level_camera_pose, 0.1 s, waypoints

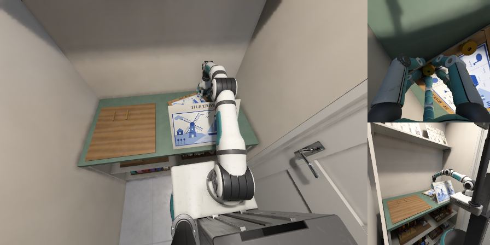R 170 740 794, 0 100 0, -89 0 -45, 36, tips 0 -26 146, 24 -8 146, 15 21 146, -15 21 147, -24 -8 146. Base. Head -8 56. Camera 778, 0 83 56, 100 0 0
R543685449500600500411500455036t500500500i500500500m500500500r500500500l500500500 B500500500 E500500

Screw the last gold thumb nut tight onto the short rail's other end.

R543685448500600500465500406024t500506500i496501500m497496500r503495499l504501500 E495500
